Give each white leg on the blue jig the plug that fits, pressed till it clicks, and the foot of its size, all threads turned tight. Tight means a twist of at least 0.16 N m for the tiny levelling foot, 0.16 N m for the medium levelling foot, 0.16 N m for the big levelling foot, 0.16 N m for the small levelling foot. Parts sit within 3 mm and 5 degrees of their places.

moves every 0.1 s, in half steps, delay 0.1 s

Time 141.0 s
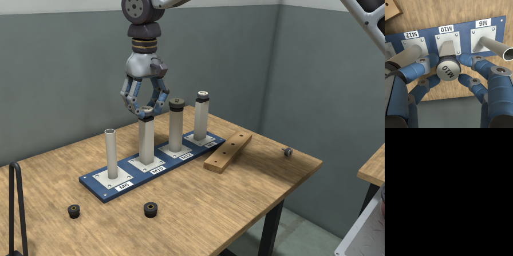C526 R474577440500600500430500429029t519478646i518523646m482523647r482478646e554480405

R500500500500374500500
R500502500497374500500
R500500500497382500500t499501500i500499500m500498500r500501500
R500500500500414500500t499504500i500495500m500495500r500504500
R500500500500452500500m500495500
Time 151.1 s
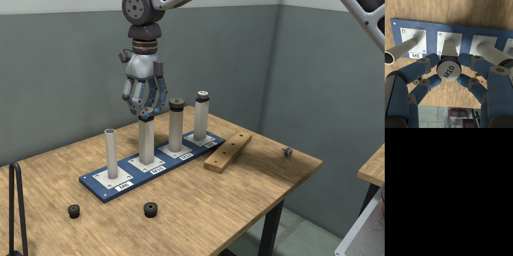C526 R474577440500600500551500586026t519479646i518521646m482520646r482479646e554480405

R500500500499374502500m500500499
R500500500499374502500
R500500500497376500500
R500500500498376499500m500499500
R500500500500374500500
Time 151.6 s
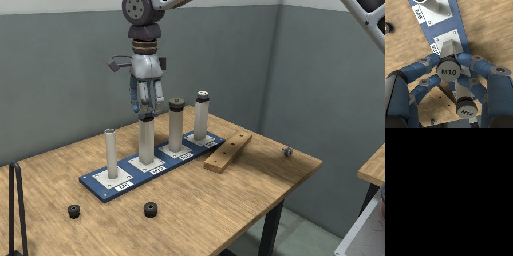C526 R474577440500600500436500577025t519480646i518521645m482521645r482479646e554480405

R500500500499374502500
R500500500497374500500
R500500500498374499500
R500500500500374500500
R500500500499374502500
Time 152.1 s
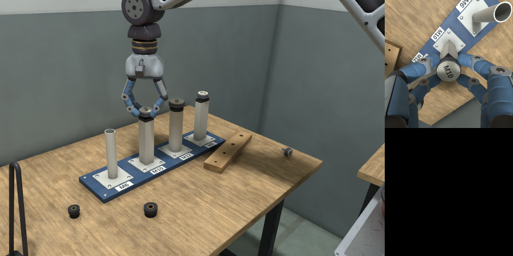C526 R474577440500600500403500476025t519480646i518521645m482520645r482479646e554480405

R500500500499374502500
R500500500500374500500
R500500500500374500500
R500500500498374499500
R500500500498376499500
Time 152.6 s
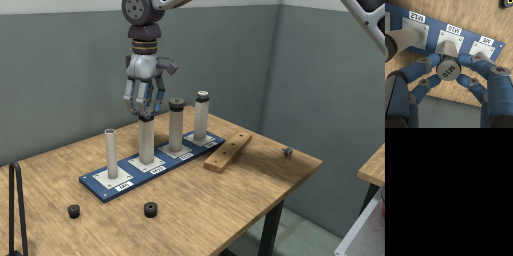C526 R474577440500600500468500405025t519480646i518521645m482520645r482479646e554480405

R500500500499382502500i500501501m500503501
R500500500499414502500t499503500i500498501r500504500
R500500500500452500500t499499501i500497501
R498502499500480500500i500496501
R498500499500494500500t500499500i500499500r500500501
